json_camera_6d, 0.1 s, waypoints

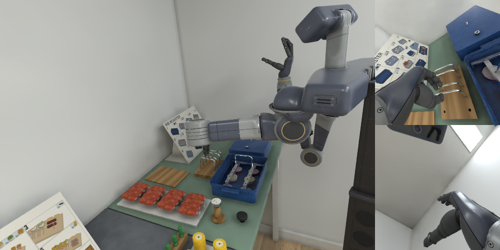R 404 -351 1036, -63 -76 16, 57 -60 -57, 96, tips 15 -12 123, 21 106 124, 4 106 125, -13 107 122, -28 104 102. L 105 157 1248, 14 94 32, -21 35 -91, 15, tips 15 -32 124, 24 -62 125, 6 -62 126, -10 -40 66, -21 -39 60. Base. Camera 694, -13 -94 -33
{"right": {"position": [0.404, -0.351, 1.036], "rotation": [-0.526, 0.269, -0.807, 0.566, -0.597, -0.568], "gripper": 0.096, "thumb": [0.015, -0.012, 0.123], "index": [0.021, 0.106, 0.124], "middle": [0.004, 0.106, 0.125], "ring": [-0.013, 0.107, 0.122], "little": [-0.028, 0.104, 0.102]}, "left": {"position": [0.105, 0.157, 1.248], "rotation": [0.968, -0.056, -0.246, -0.212, 0.348, -0.913], "gripper": 0.015, "thumb": [0.015, -0.032, 0.124], "index": [0.024, -0.062, 0.125], "middle": [0.006, -0.062, 0.126], "ring": [-0.010, -0.040, 0.066], "little": [-0.021, -0.039, 0.060]}, "base": [0.000, 0.000, 0.000]}

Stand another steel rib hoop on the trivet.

{"right": {"position": [0.404, -0.351, 1.036], "rotation": [-0.520, 0.270, -0.810, 0.567, -0.601, -0.564], "gripper": 0.096, "thumb": [0.015, -0.012, 0.123], "index": [0.021, 0.106, 0.124], "middle": [0.004, 0.106, 0.125], "ring": [-0.013, 0.107, 0.122], "little": [-0.028, 0.104, 0.102]}, "left": {"position": [0.105, 0.161, 1.248], "rotation": [0.969, -0.052, -0.243, -0.210, 0.348, -0.913], "gripper": 0.014, "thumb": [0.015, -0.032, 0.125], "index": [0.024, -0.062, 0.125], "middle": [0.006, -0.062, 0.126], "ring": [-0.010, -0.040, 0.065], "little": [-0.021, -0.039, 0.060]}, "base": [0.000, 0.000, 0.000]}
